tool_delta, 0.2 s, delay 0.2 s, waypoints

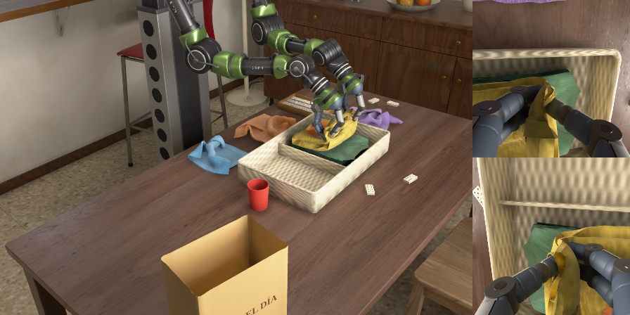R 276 751 1392, 17 97 -16, -82 23 53, 2, tips 0 5 141, 12 22 145, -12 25 145. L 368 751 1505, 19 97 -14, 67 -23 -71, 0, tips 0 0 143, 12 -14 147, -12 -20 144. Base. Camera 864, -2 51 86, 100 4 0

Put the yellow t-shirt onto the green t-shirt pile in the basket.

R501494524503500500498t500519485i500479493m500481494 L501505525499500500500t500476484i500528486m500513496 B500500500
